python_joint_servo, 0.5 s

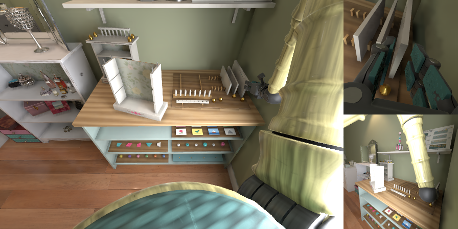R joints 145 27 -49 122 -34 58 19, 566 -758 127, 82 -41 -41, -45 -89 0, 28. Torso joints 515. Base. Camera 123 -34 614, 63 -29 -73, -42 -91 0
arm.servo_j([2.534, 0.476, -0.850, 2.137, -0.601, 1.006, 0.336])
arm.gripper.move(0.028)
torso.move(0.515)
base.move(0.000, 0.000, 0.000)

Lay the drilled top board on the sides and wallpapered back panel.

arm.servo_j([2.463, 0.507, -0.780, 2.022, -0.568, 0.954, 0.349])
base.move(0.000, 0.000, 0.001)
